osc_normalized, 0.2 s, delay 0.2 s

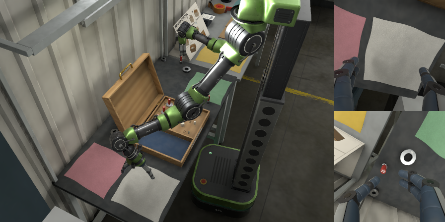R 489 -420 116, 0 0 -100, -44 90 0, 40, tips 0 -29 145, 12 28 146, -12 28 146. L 442 593 105, 0 0 -100, -100 0 0, 126, tips 0 75 145, 12 -74 147, -12 -74 147. Base. Camera 84 1294 1357, 20 -66 -73, -96 -29 0

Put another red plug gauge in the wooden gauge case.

[0.002, -0.009, -0.046, -0.003, 0.001, -0.005, 0.36, 0.000, 0.000, 0.000, 0.000, 0.000, 0.000, 0.000, 0.000, 0.000, 0.000, 0.000, 0.000, 0.000, 0.000, 0.000, -1.00, 0.000, 0.000, 0.000, 0.000, 0.000, 0.000, 0.000, 0.000, 0.000, 0.000, 0.000, 0.000]
